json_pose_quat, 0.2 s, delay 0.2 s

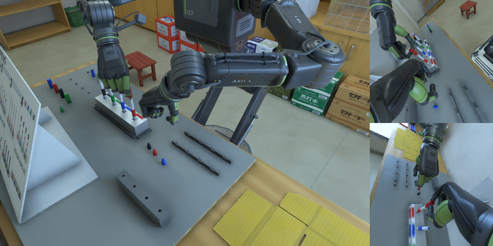R 499 85 969, -3 9 -100, 50 86 6, 2, tips 18 34 106, 18 58 108, 6 45 63, -10 43 56, -22 41 51. L 474 203 925, -1 -1 -100, -8 100 0, 9, tips 17 -30 106, 18 -64 108, 6 -43 74, -10 -40 66, -22 -39 60. Base. Camera 790 610 1361, -52 -54 -66, -70 72 -3
{"right": {"position": [0.499, 0.085, 0.969], "rotation": [0.024, -0.258, -0.965, -0.038], "gripper": 0.002, "thumb": [0.018, 0.034, 0.106], "index": [0.018, 0.058, 0.108], "middle": [0.006, 0.045, 0.063], "ring": [-0.010, 0.043, 0.056], "little": [-0.022, 0.041, 0.051]}, "left": {"position": [0.474, 0.203, 0.925], "rotation": [0.004, 0.039, -0.999, 0.003], "gripper": 0.009, "thumb": [0.017, -0.030, 0.106], "index": [0.018, -0.064, 0.108], "middle": [0.006, -0.043, 0.074], "ring": [-0.010, -0.040, 0.066], "little": [-0.022, -0.039, 0.060]}, "base": [0.000, 0.000, 0.000]}

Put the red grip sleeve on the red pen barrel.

{"right": {"position": [0.498, 0.083, 0.966], "gripper": 0.000, "thumb": [0.019, 0.042, 0.102], "index": [0.020, 0.051, 0.104], "middle": [0.006, 0.045, 0.062], "little": [-0.021, 0.041, 0.051]}, "left": {"thumb": [0.018, -0.030, 0.106], "middle": [0.006, -0.044, 0.074], "little": [-0.021, -0.040, 0.059]}}
